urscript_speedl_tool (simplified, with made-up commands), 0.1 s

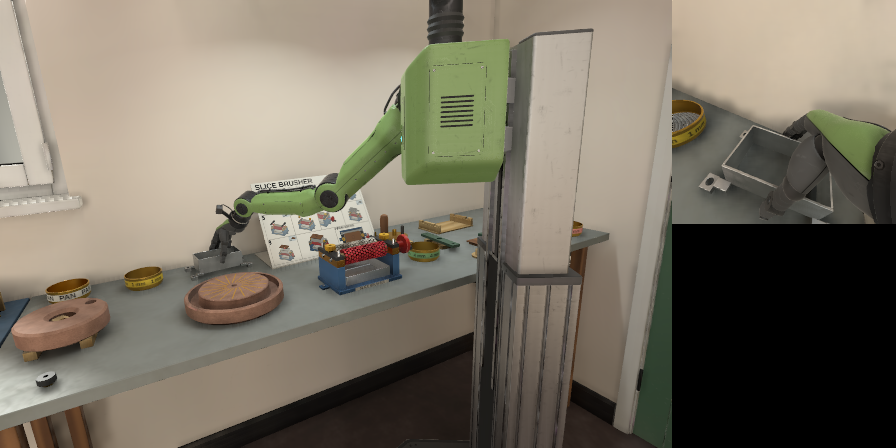R -413 391 1197, -31 93 -20, -53 0 85, 96, tips 15 -10 123, 24 104 125, 7 104 125, -10 40 66. Base. Camera 438, -1 25 97, 100 5 0

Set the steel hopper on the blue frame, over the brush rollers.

speedl(in_tool([0.000, 0.000, 0.000, 0.00, 0.00, 0.00]), a=5)
rq_move(30)
set_thumb([0.000, 0.000, 0.000])
set_index([0.000, 0.000, 0.000])
set_middle([0.000, -0.009, 0.000])
set_ring([0.000, 0.000, 0.000])
set_base([0.000, 0.000, 0.00])
